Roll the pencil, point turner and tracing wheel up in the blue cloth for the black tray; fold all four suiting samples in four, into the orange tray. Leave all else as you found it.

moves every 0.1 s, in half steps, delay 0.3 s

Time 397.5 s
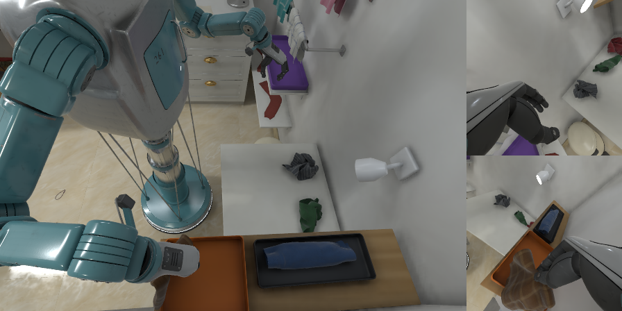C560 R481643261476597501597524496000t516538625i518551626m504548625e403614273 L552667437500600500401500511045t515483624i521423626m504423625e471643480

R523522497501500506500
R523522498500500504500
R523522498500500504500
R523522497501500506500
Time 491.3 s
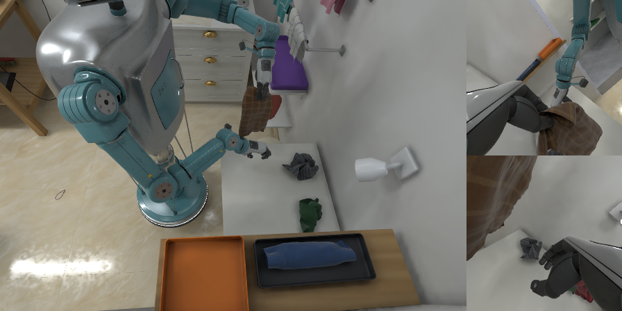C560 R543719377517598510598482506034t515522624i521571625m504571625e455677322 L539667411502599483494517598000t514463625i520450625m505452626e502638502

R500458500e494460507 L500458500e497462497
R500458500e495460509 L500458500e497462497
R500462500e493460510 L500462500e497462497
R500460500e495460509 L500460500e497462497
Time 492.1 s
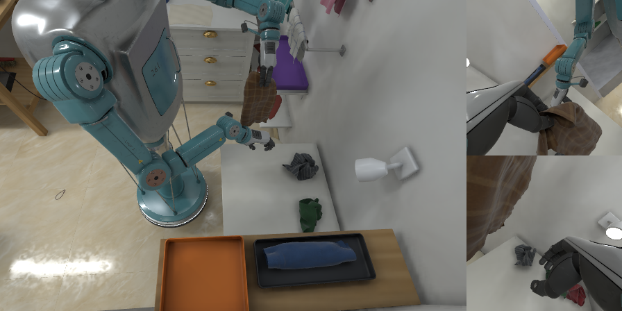C560 R543703377517598510598482506034t515522624i521571625m504571625e453660326 L539651411502599483494517598000t514463625i520450625m505452626e500622501

R500458500e493460510 L500460500e497464497
R500458500e493460510 L500458500e497462497
R500458500e491460510 L500458500e497464497
R500462500e492462512 L500462500e496464495
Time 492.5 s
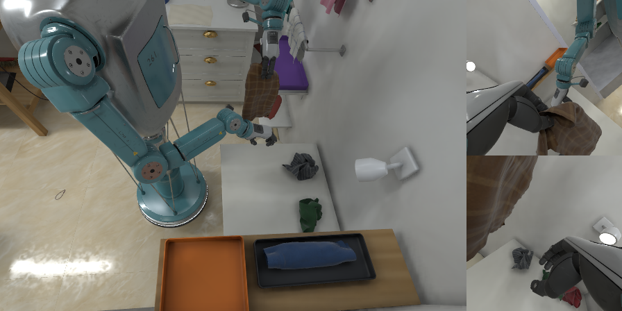C560 R543694377517598510598483506034t515522624i521571625m504571625e452651328 L539642411502599483494517598000t514463625i520450625m505452626e500614500

R498470501e490462513 L500470500e494468496
R500478500e492474512 L500478500e497478497
R500486500e494488511 L500486500e498490496
Re495498509 Le498500496
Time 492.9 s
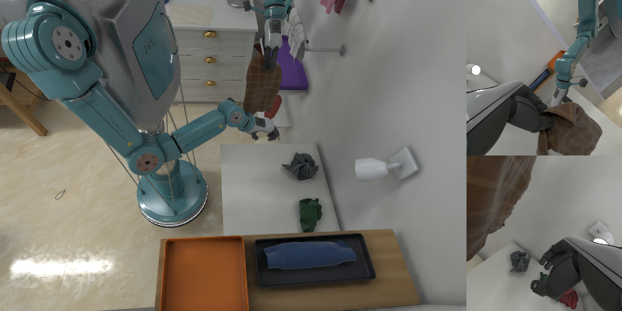C560 R543686377516598510598483506034t515522624i521571625m504571625e450643330 L539634411502599483494517598000t514463625i520450625m505452626e499606499

hold
hold
hold
R497498497500498500500 L500496500
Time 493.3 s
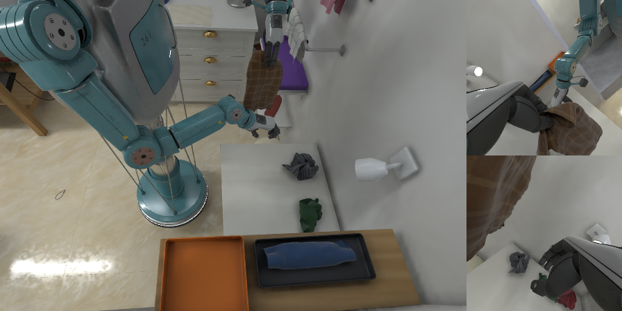C560 R543684377516598510598483506034t515522624i521571625m504571625e449641332 L539631411502599483494517598000t514463625i520450625m505452626e498605499

R478492479498490501500 L500488500498502501500
R454486461498482501500 L500480500496506502500
R442484453496478502500 L500476500498508501500
R441484451496476502500 L500476500498508501500
R443482451496476502500 L501476502498508501500
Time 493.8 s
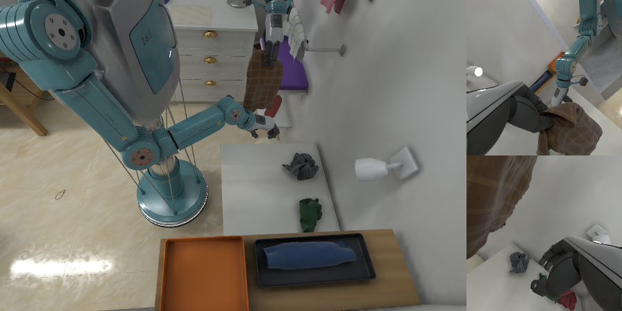C560 R540683374516598510598483511034t515522624i521571625m504571625e446641325 L539630412501598482495518598000t514463625i520450625m505452626e499605499

R441484451496476502500 L501476502496508502500
R441484451496476502500 L500476500496508502500
R441484451496476502500 L500476500498508501500
R443484451496476502500 L500474500497508499500
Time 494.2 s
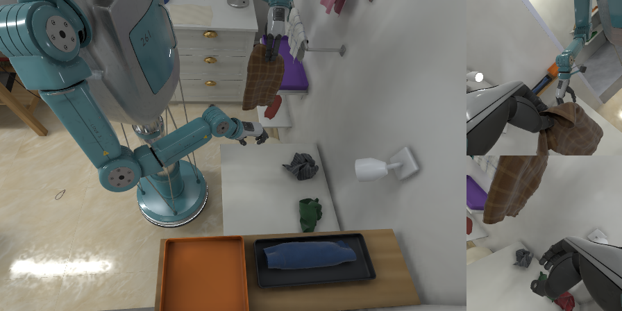C560 R527679364514599510595484528034t515522624i521571625m504571625e438637308 L539625412500598481500519598000t514463625i520450625m505452626e500603498

R444484453498476501500 L500476500497508499500
R444484453497478503500 L500476500498508501500
R441484451497478503500 L500476500498508501500
R443484451496476502500 L501476502496508502500
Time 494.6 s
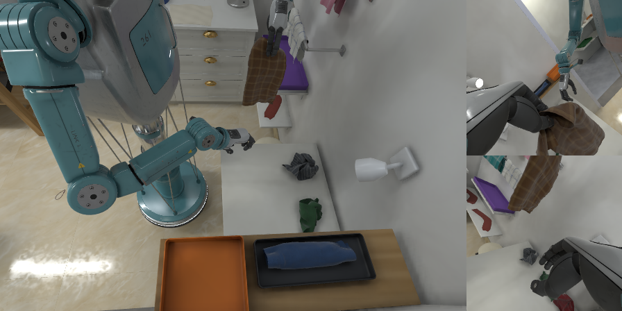C560 R514675352512599509587486547034t515522624i521571625m504571625e430627292 L539619411498598478507522597000t514463625i520450625m505452626e502602497

R443484451496476502500 L501476502496508502500
R441484451496476502500 L502476499497508499500
R441484451496476502500 L500476500497508499500
R441484451497478503500 L500476500498508501500
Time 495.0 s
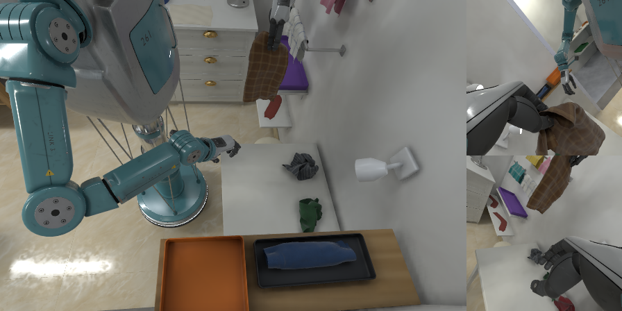C560 R503672343509599508580488559034t515522624i521571625m504571625e424612278 L539615412496597477512524596000t514463625i520450625m505452626e504600495

R448484455497478503500 L501478502498508501500
R467492471498486501500 L501486502
R489498490
R498500501
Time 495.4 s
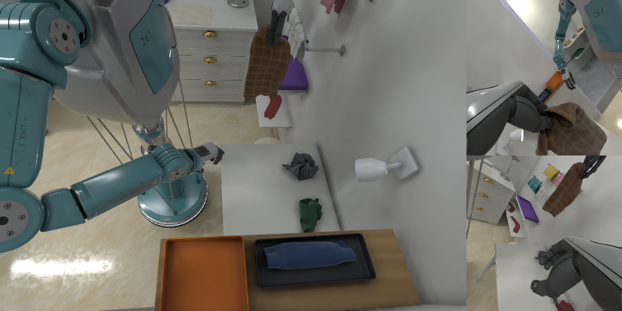C560 R490669333507600507569490572034t515522624i521571625m504571625e419594270 L539609412495597475517525595000t514463625i520450625m505452626e505598493

hold
hold
B501499496
B503499489
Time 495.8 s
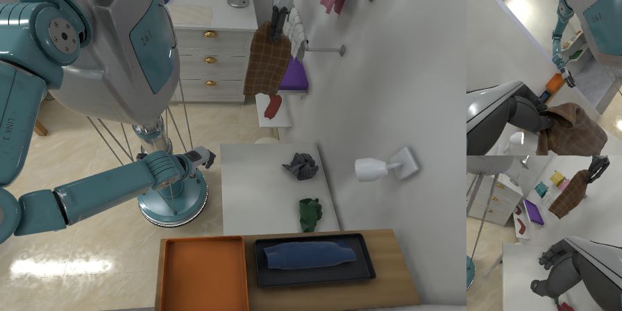C560 R487668330506600507566491575034t515522624i521571625m504571625e419591269 L539608412495597475519526595000t514463625i520450625m505452626e506598493

B505498480
L501500497 B508497471
B510496463
B511495456
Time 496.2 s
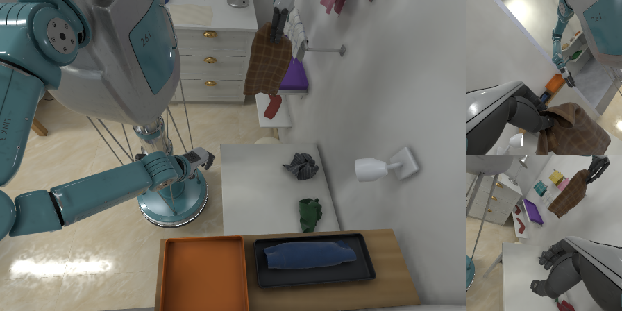C560 R486668328507600506568491573034t515522624i521571625m504571625e415591269 L540608408494597475522526594000t514463625i520450625m505452626e509598490

B513494449
B515493442
B516493436
B517492431
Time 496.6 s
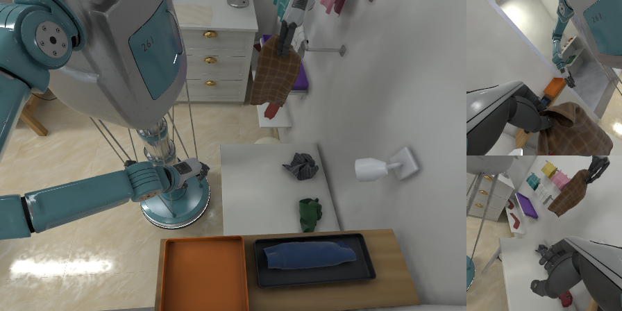C560 R479668316508600505578491562034t515522624i521571625m504571625e403591268 L544608387490597476536526590000t514463625i520450625m505452626e525598476

B519491427
B520491423
B520491421
B520490419
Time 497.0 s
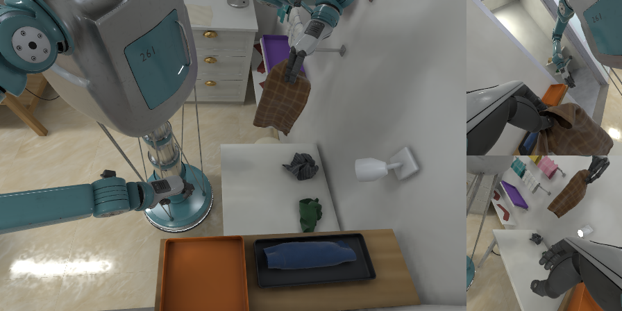C560 R469668304508600504588491546034t515522624i521571625m504571625e382591271 L546608361486597479552526582000t514463625i520450625m505452626e544598449

B521490418
B521490418
B520490420
B519490422
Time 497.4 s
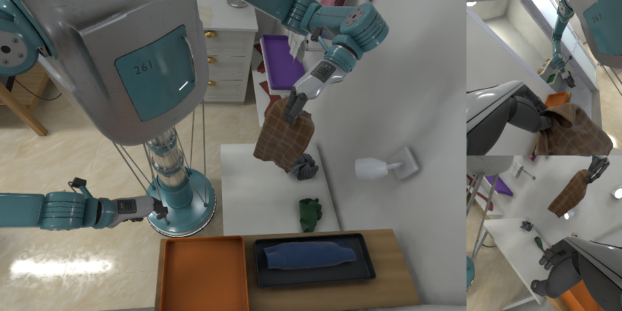C560 R451668291509600502597491523034t515522624i521571625m504571625e359591280 L540608327481597483570526567000t514463625i520450625m505452626e560598413

B519491425
B518492428
B517493433
B516493439
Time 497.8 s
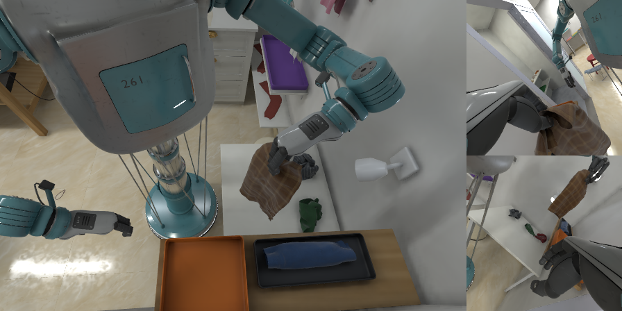C560 R432668282509600500600491500034t515522624i521571625m504571625e340591294 L526608297477597488584526548000t514463625i520450625m505451626e566598375

B514493445
B512494451
B510496459
B509497467
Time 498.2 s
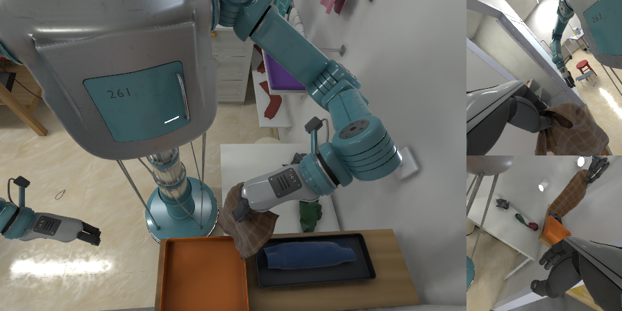C560 R415668279509600498598491481034t515522624i521571625m504571625e327591308 L511608275475597492591526531000t513463625i520450625m505451626e565598345

B507497475
B504498483
B502499492
hold
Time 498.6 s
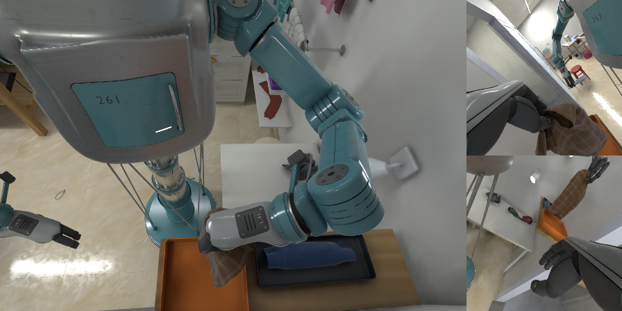C560 R406668279509600497595491470034t515522624i521571625m504571625e321591317 L501608265475597495594526521000t513463625i520450625m505451626e562598328

hold
hold
hold
hold
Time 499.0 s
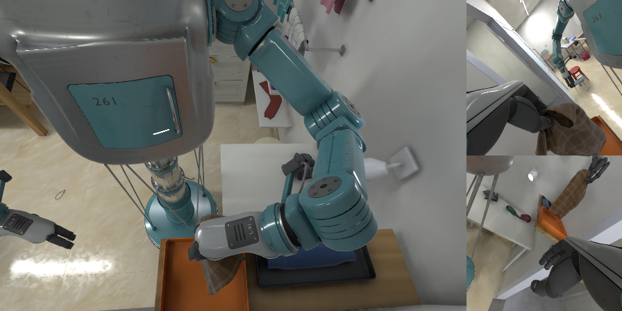C560 R404668279509600497595491469034t515522624i521571625m504571625e321591318 L499608264475597495595526520000t513463625i520450625m505451626e561598326

hold
hold
hold
hold
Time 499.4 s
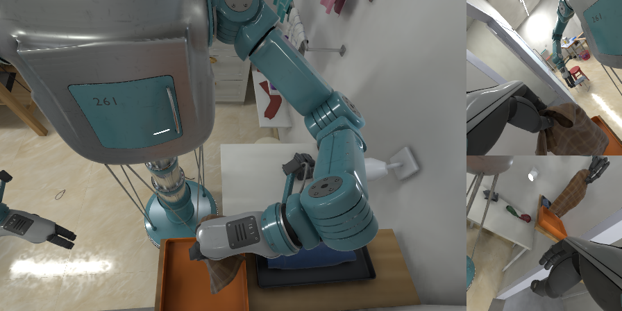C560 R404668279509600497595491469034t515522624i521571625m504571625e321591318 L499608264475597495595526520000t513463625i520450625m505451626e561598326

hold
hold
hold
hold
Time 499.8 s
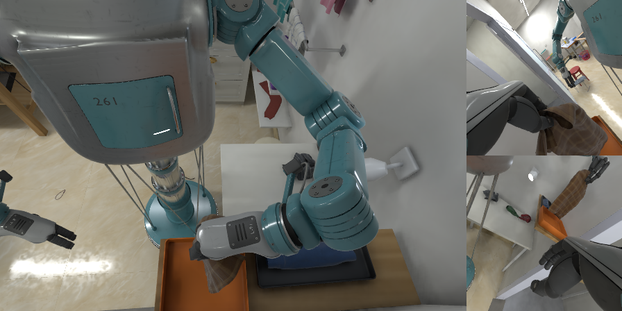C560 R404668279509600497595491469034t515522624i521571625m504571625e321591318 L499608263475597495595526520000t513463625i520450625m505451626e561598326

hold
hold
hold
hold
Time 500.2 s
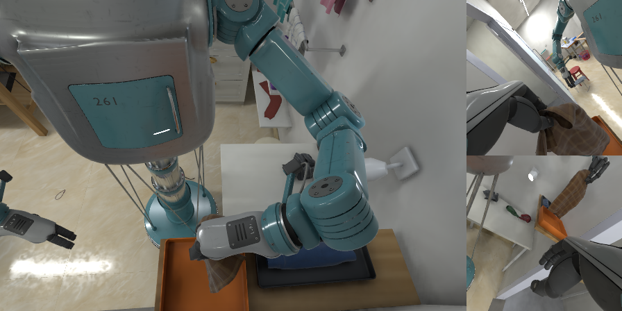C560 R404668279509600497595491469034t515522624i521571625m504571625e321591318 L499608263475597495595526520000t513463625i520450625m505451626e561598326

hold
hold
hold
hold
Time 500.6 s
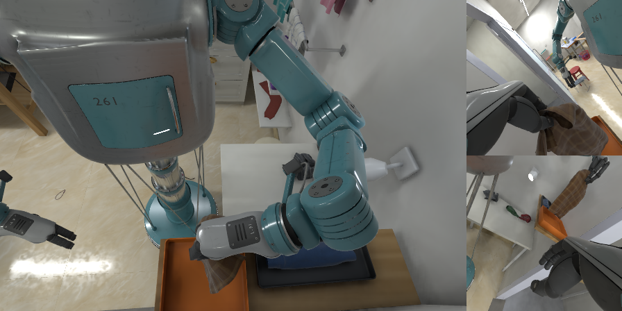C560 R404668279509600497595491469034t515522624i521571625m504571625e321591318 L499608263475597495595526520000t513463625i520450625m505451626e561598326

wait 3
L482504493499510498500
L464508487500518496500
L453510483500522496500
L453512483500522496500
L453512483500522496500
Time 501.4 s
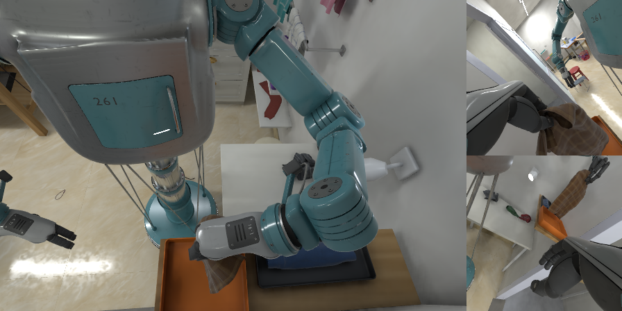C560 R404668279509600497595491469034t515522624i521571625m504571625e321591318 L497609263475597496596525516000t513463625i520450625m505451626e558598322

L459512485500520496500
L472518491498514496500
L485524496
L493528499500502500500
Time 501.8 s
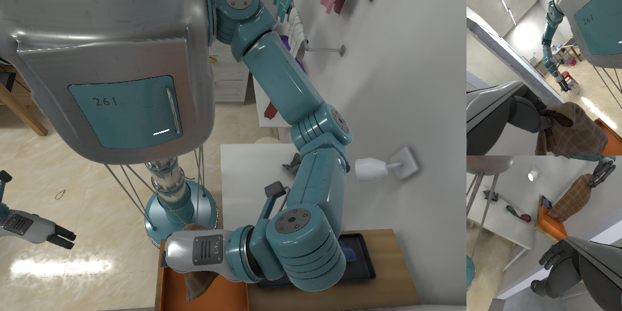C560 R404668279509600497595491469034t515522624i521571625m504571625e321591318 L487611259478598500598522500000t513463625i520450625m505451626e549596313

L497528499500502500500
L497526497
L494524496
L495516498
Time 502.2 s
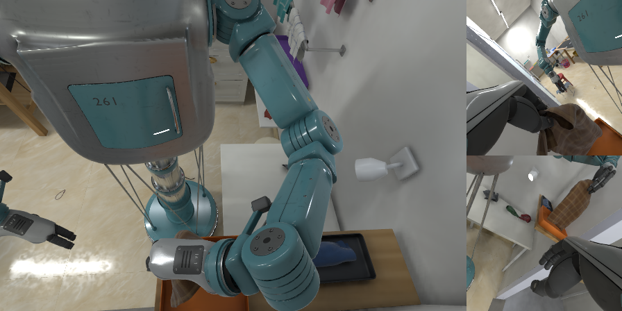C560 R404668279509600497595491469034t515522624i521571625m504571625e321591318 L484617258479598501598521495000t513463625i520450625m505451626e546599313

L498506501500502500500
hold
hold
hold
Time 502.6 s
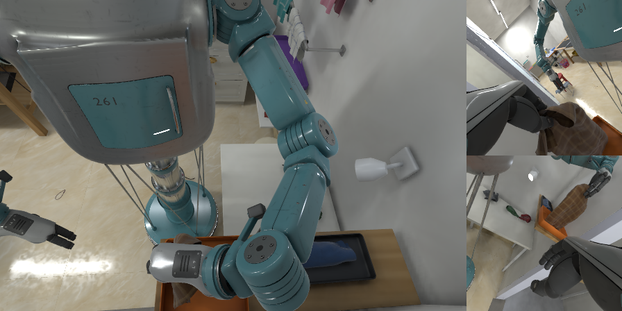C560 R404668279509600497595491469034t515522624i521571625m504571625e321591318 L483621258479598501598521495000t513463625i520450625m505451626e546600313

hold
hold
hold
hold
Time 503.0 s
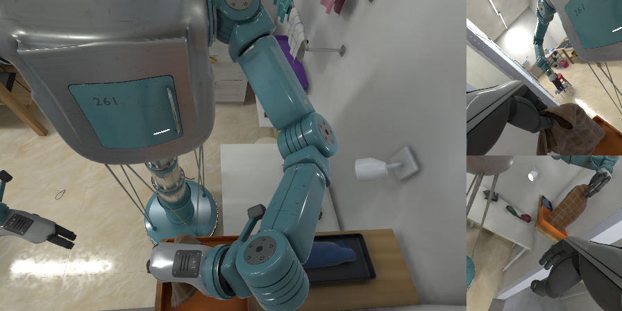C560 R404668279509600497595491469034t515522624i521571625m504571625e321591318 L483621258479598501598521494000t513463625i520450625m505451626e546600313

hold
hold
hold
hold
